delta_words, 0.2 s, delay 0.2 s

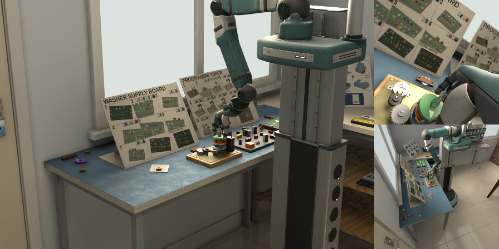R 131 745 2175, -15 98 -8, -49 -1 87, 38, tips 15 10 124, 15 83 125, 6 44 71. Base. Camera 1625, 0 31 95, 100 1 0

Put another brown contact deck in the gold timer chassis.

R up 44 open 1i500500500m500500502 B500500500
